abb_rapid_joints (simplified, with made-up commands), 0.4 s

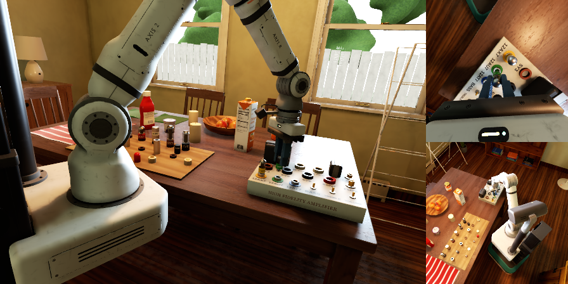R joints 20 27 113 1 41 0, 512 -167 118, 0 1 -100, 36 93 1, 19. Torso joints 437. Base. Camera -117 -536 400, 65 69 -32, 74 -67 6
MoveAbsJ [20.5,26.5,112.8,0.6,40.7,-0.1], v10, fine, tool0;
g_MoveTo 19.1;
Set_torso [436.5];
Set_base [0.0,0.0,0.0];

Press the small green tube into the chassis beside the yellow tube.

MoveAbsJ [20.3,27.1,113.1,0.2,39.6,0.4], v10, fine, tool0;
g_MoveTo 0.1;
Set_base [0.2,0.0,0.0];
